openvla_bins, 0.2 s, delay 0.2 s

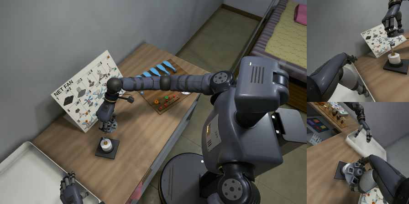R -227 112 989, -5 57 82, -46 72 -52, 67, tips 15 10 125, 23 99 126, 7 85 125, -10 43 56, -22 42 51. L -337 375 862, -14 1 99, 58 81 8, 96, tips 15 12 123, 21 -106 124, 4 -106 125, -13 -107 122, -28 -104 102. Base. Camera 1088, 5 -57 -82

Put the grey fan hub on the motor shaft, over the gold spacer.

121 142 126 128 126 127 140 128 128 128 128 128 128 128 128 128 128 128 128 128 128 128 128 128 128 128 128 128 255 128 128 128 128 128 128 128 128 128 128 128 128 128 128 128 128 128 128
